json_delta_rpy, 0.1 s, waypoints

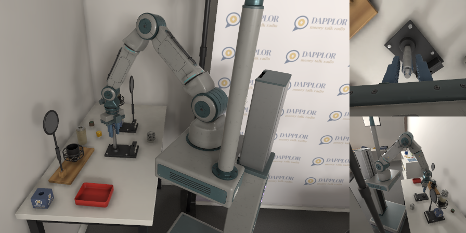R 529 41 111, 0 0 -100, -14 -99 0, 29. Base. Camera -245 837 786, 42 -78 -47, -87 -50 4

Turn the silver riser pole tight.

{"arm": {"position": {"x": 0.3, "y": 0.3, "z": 0.7}, "rotation": {"roll": 0.0, "pitch": 0.0, "yaw": 0.2}}, "base": {"forward": 0.1, "left": 0.0, "turn_left": 0.0}}
